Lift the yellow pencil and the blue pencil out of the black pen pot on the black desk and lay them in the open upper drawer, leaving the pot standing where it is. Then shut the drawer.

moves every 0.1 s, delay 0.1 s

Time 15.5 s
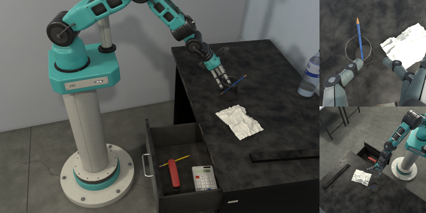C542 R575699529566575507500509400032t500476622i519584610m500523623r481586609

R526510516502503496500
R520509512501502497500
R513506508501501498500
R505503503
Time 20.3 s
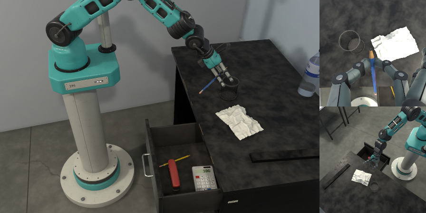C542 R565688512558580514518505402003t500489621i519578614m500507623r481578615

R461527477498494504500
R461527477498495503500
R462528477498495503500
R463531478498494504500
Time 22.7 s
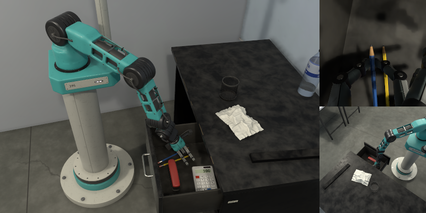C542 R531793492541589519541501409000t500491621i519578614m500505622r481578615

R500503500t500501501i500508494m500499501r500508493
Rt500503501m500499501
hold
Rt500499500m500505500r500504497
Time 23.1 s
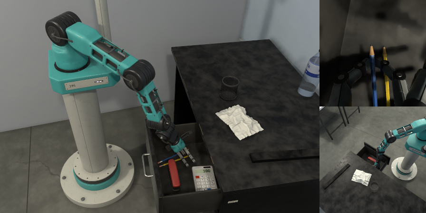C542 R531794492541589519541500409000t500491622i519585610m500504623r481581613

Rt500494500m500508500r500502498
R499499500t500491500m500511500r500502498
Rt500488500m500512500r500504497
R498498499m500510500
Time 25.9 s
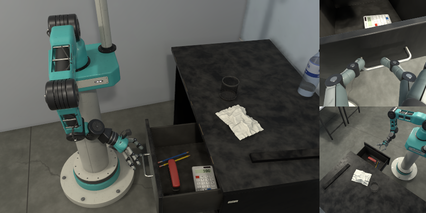C542 R480759462583555497496500400025t500479622i519586609m500519623r481586609

R503511501500501499500
R501503500
hold
hold
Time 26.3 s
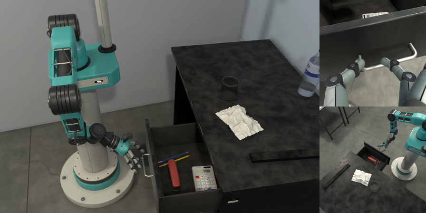C542 R481763462584554496495500400025t500479622i519586609m500519623r481586609

R508500501
R518500503
R526500505
R531500505
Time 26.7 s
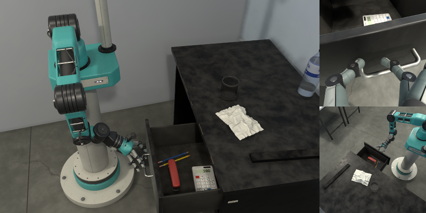C542 R485763462584555496495500400025t500479622i519586609m500519623r481586609

R538499506
R541499506
R542500507
R542500507t500498501
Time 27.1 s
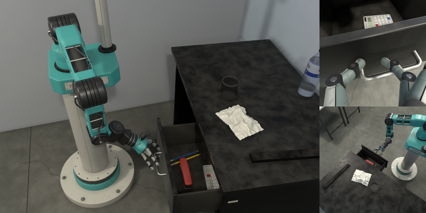C542 R502763465584555497496500400025t500480621i519586609m500519623r481586609

R542500507
R542499507
R542499507
R541500507
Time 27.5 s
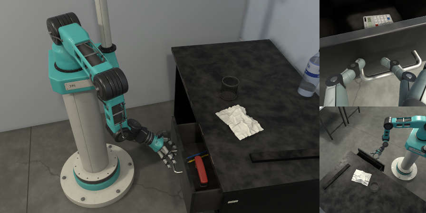C542 R520763468584555497496500400025t500480621i519586609m500519623r481586609

R539500506t500497501
R537499506
R532499505
R528499504
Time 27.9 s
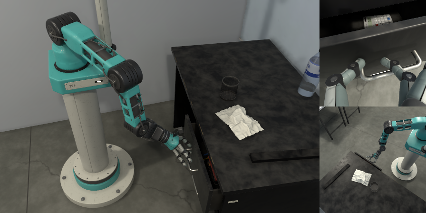C542 R536763471584555497496500400025t500479622i519586609m500519623r481586609

R522500504
R517500503
R509500501
hold
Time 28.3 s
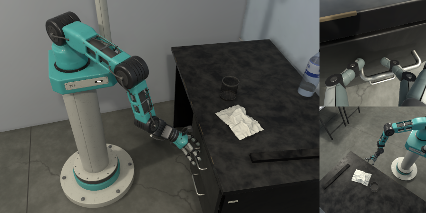C542 R545763472584555497496500400026t500479622i519586609m500519623r481586609

hold
hold
R502501500
R503501501
R503500501
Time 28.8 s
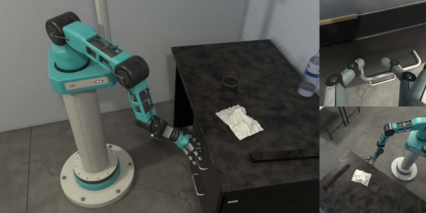C542 R546763472583555496496500400026t500478622i519586609m500519623r481586609

R503500501
R504500501
R504500501
R504500501
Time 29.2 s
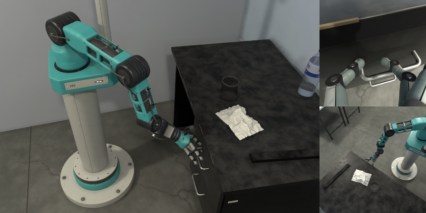C542 R547763473583555496496500400026t500479622i519586609m500519623r481586609

R504500501500500499500
R504500500
R500500500500500500500
hold
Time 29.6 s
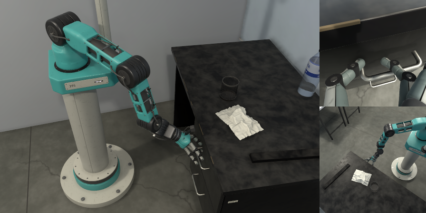C542 R547763473584555497496500400025t500479622i519586609m500519623r481586609

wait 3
Rt500499500
hold
R494497498t500495500m500504500
R484493497t500491500m500507500
R473488495500501500500t500490500m500510500
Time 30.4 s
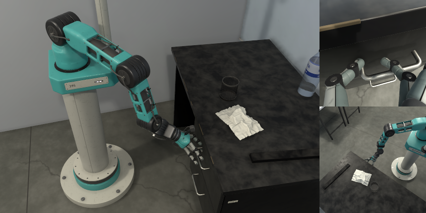C542 R546762473584555497496500400027t500478622i519586609m500520623r481586609

R464485494t500489500m500512500
R461483493t500489500m500512500
R461483494
R467485495
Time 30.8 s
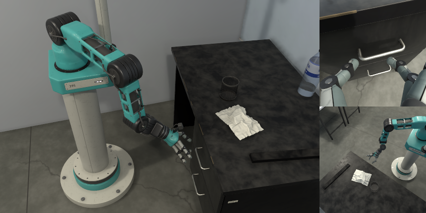C542 R532756470584555496495500400049t500467622i519586609m500532623r481586609

R474489496
R484493497
hold
hold
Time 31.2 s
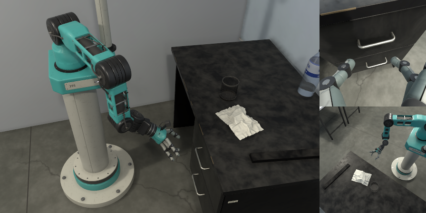C542 R520751469584555496495500400059t500462622i519586609m500536623r481586609

hold
hold
R500500500
hold
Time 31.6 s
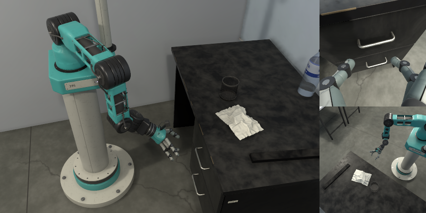C542 R520751468584555496495500400059t500462622i519586609m500536623r481586609

hold
hold
hold
hold
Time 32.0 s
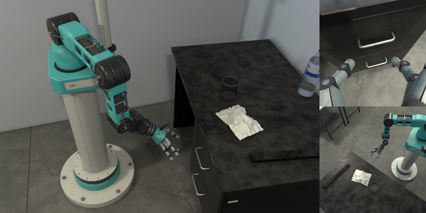C542 R520751468584555496495500400059t500462622i519586609m500536623r481586609

done
